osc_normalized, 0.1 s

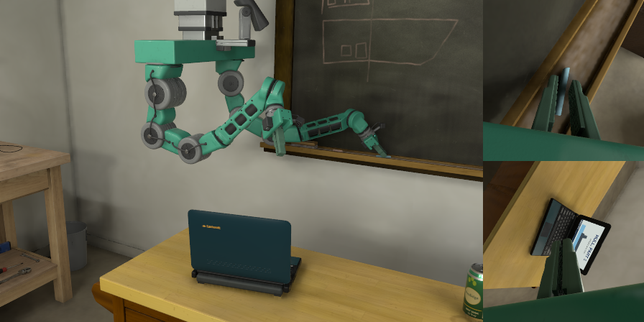R 526 -347 276, 41 -53 -74, 69 -35 63, 2. L 634 591 88, 59 35 -73, 33 -93 -17, 18. Base. Camera 1112 -1634 634, -47 84 -26, 87 49 1

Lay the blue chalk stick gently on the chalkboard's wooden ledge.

[0.003, -0.043, -0.007, 0.024, -0.026, -0.035, 0.88, -0.012, -0.012, 0.045, 0.000, 0.000, 0.000, 0.65, 0.000, 0.000, 0.000]
